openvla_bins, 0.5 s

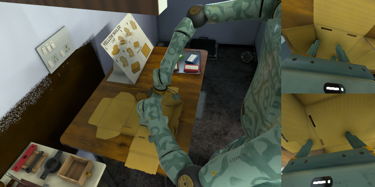R 77 65 945, -8 66 75, -32 69 -65, 109. L 73 162 832, 19 51 84, -94 -14 30, 55. Base. Camera 730, -13 -71 -70

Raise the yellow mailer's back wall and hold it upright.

128 128 128 128 128 128 255 74 95 98 102 124 137 220 128 128 128
